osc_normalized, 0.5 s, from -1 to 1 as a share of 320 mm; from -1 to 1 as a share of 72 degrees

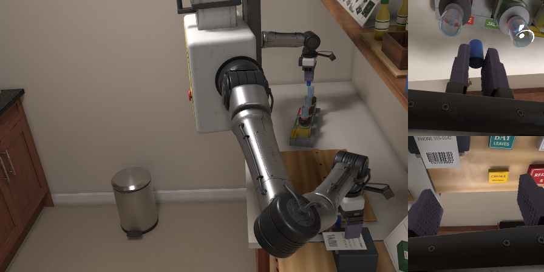R 280 -350 1066, 0 0 -100, 0 -100 0, 94. L 466 609 1083, 0 -1 -100, -40 -92 1, 18. Base. Camera -105 -1217 1861, 3 87 -49, 99 -8 -8

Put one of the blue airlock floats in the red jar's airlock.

[0.000, 0.000, 0.000, 0.000, 0.000, 0.000, -1.00, 0.050, 0.077, -0.036, 0.001, 0.004, 0.007, 0.67, 0.000, 0.000, 0.000]
